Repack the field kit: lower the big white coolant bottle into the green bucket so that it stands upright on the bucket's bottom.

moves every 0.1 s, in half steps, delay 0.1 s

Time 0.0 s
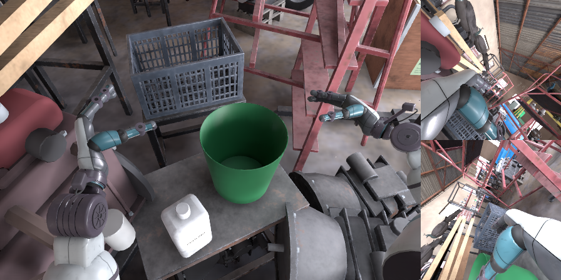C552 R579653405401495510508524597119t521486652i530630654m506630655e666681268 L448608363565501576574520436119t521513652i530370654m506370654e434688217

hold
Lt509495502i500496498m500499500
Lt546468501i502482492m500489498
Lt571431484i504471484m500472494
Lt560402459i506466476m500458485
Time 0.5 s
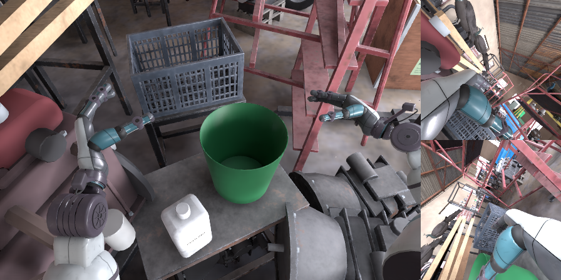C552 R579653405401495510508524597119t521486652i530630654m506630655e666681268 L449608363565501576574520436114t554495655i531358648m506362654e434688217

Lt511397443i506470473m501457476
Lt477426456i504480481m501478485
Lm500488488
Lt487490494i501495494m500494493
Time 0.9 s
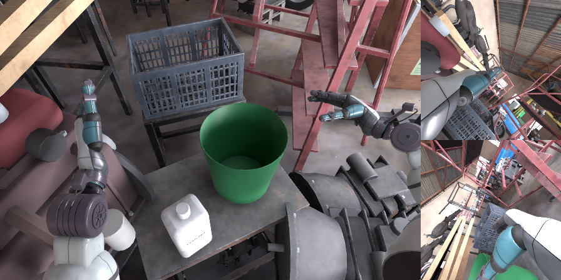C552 R579653405401495510508524597119t521486652i530630654m506630655e666681268 L448608363565500576574520436037t583379595i537327625m506317632e434688217

Lt493497500
Rt509505502i500504498m500501500 Lt497499500
Rt546532501i502518492m500511498 Li500496495
Rt571569484i504529484m500528494 Lt499499499
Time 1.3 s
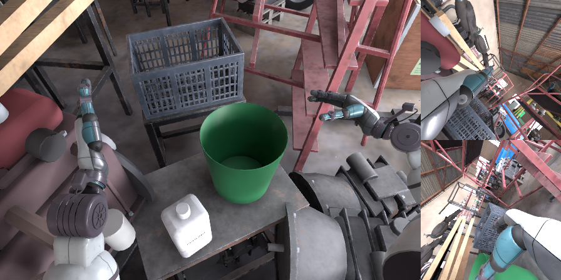C552 R579653405401495510508524597119t528490653i530632653m506631654e666681268 L449608363565500576574520436034t573373593i538325623m506311626e434688217

Rt560598459i506534476m500541485
Rt511604443i506530473m501543476 Li500498497
Rt477574456i504520481m501523484
Rm500512488
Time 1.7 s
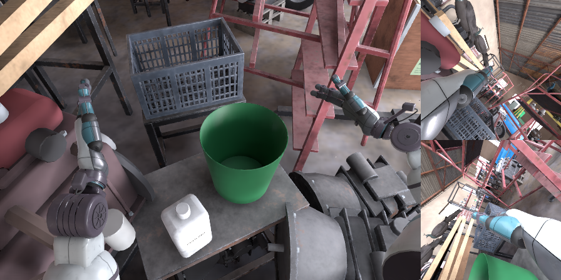C552 R579653405401495510508525597050t597606603i537670628m506681634e666681268 L449608363565500576574520436034t572372592i537324622m506311626e434688217

Rt487511494i501505494m500506493
Rt494504498m500505495
R498498499t499501500 L508496501502502501500
R494496498i500504495 L519492501504506500500
